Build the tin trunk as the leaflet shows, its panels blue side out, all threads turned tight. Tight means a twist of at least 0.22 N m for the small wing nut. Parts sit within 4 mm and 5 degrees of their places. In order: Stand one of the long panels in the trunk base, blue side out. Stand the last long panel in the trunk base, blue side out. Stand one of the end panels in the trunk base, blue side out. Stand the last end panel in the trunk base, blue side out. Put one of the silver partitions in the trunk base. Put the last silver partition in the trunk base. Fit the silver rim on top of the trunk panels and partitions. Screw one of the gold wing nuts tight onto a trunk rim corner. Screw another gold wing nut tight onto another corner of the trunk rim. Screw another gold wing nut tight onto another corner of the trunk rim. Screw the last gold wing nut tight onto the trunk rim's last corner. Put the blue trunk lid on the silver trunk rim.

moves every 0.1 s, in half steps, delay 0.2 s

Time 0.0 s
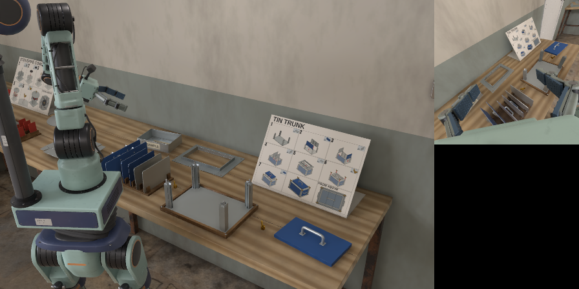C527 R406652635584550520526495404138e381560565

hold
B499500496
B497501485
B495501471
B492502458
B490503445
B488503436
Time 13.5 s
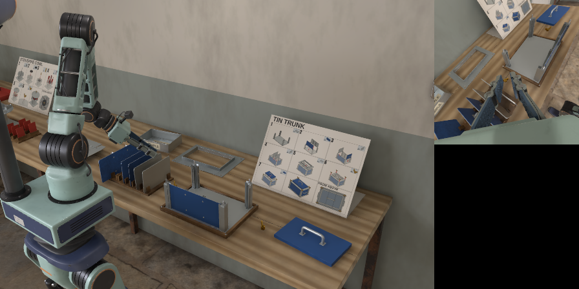C527 R426696620570569518526500403022e393569573

R426508579497460505500
R426508579497460505500
R424506579499458504503
R424508577499460506500
R426508577499460506500
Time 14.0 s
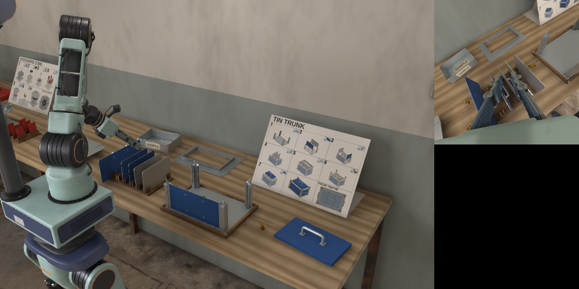C527 R405698642556573540560499420028e390572578

R428510577499460504500
R440518563499468504500
R463532537498480502500
R484532516500490502503
R497520505
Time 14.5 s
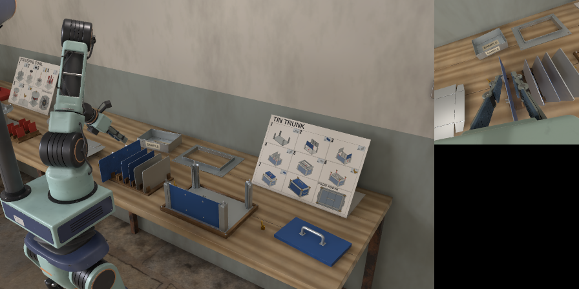C527 R388703660539575553581499442028e389577585

R500506502
hold
hold
hold
R500522498
R500544498
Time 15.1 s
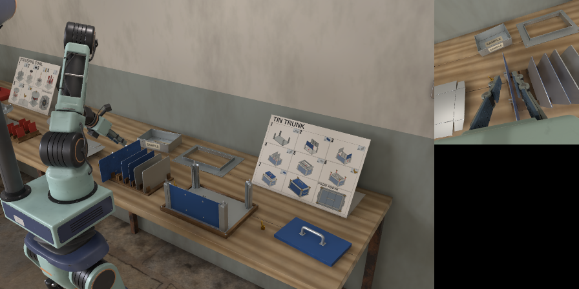C527 R387706661537575554582500443031e389578587

R500548500
R500538500
R500526498
R500514500500500500469
hold
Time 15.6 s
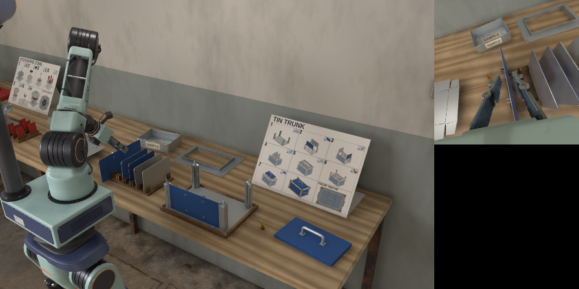C527 R387716660538575554582500443031e389585594

hold
hold
hold
hold
hold
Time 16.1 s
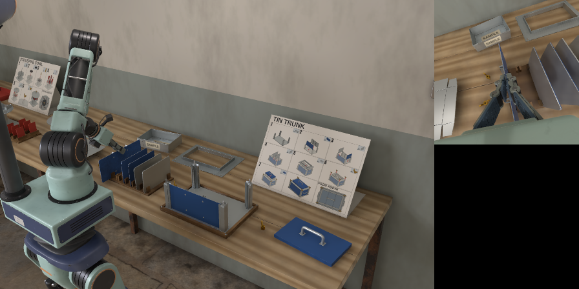C527 R387717661538575554582500443002e389586594

hold
R500496500
R500474500
R500446500
R500418500e503448445
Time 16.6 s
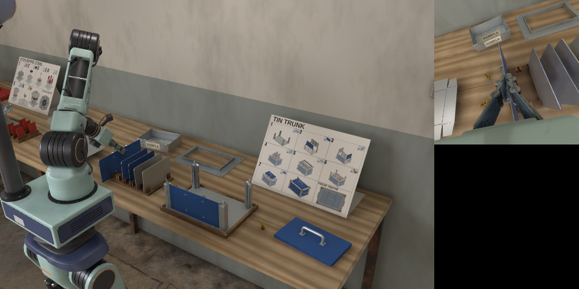C527 R388715661538575554582500443001e389584593

R500400500e502440429
R500396500
R502396500502498498500
R513402504502486498500
R525416507500472500500
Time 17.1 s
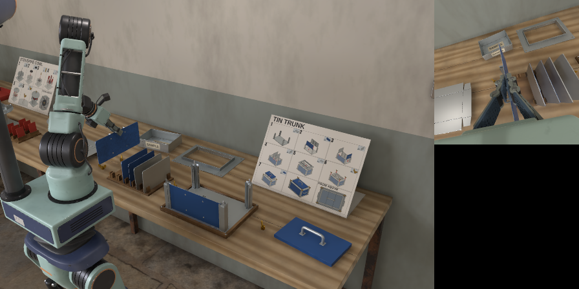C527 R387689660537575554582500443001e389569573

R540444509500458500500
R548470512500446500500
R548488510500446500500
R542496508500452498500
R539498507500452498500e555508492
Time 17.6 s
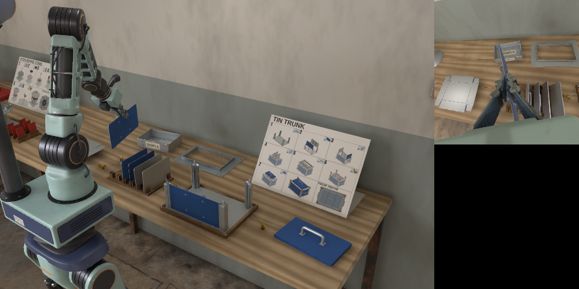C527 R398675663512575564598501481001e394561556

R543496506500450500500e570512496
R549494507500446502500e565518505
R548494510500442500500
R548496510500442500500
R552496509500442500500
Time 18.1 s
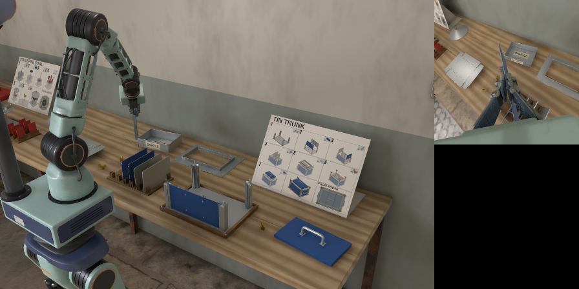C527 R409674666480576562595500531001e409565557

R551496507500444500500
R547498508502444500500
R541502506502450500500
R535514505500462500500
R521518503500476500500
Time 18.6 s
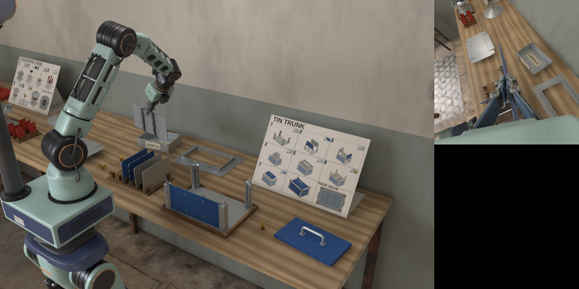C527 R423673668451576543566500575001e427578568

hold
hold
hold
R500500500
hold
